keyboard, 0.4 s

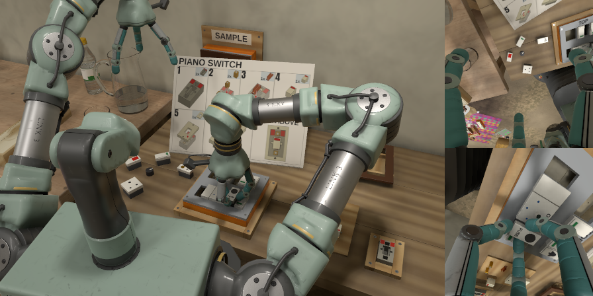R -5 634 660, 2 100 2, 43 -2 90, 22, tips 0 -18 146, 17 10 146, -17 9 145. L -217 367 895, 0 100 0, 97 0 -23, 142, tips 0 82 147, 71 -41 147, -71 -41 147. Base. Camera 707, -2 59 80, 100 4 0

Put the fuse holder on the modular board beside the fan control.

R> z15 thumb 0 -12 1 index 9 5 1 middle -10 6 1
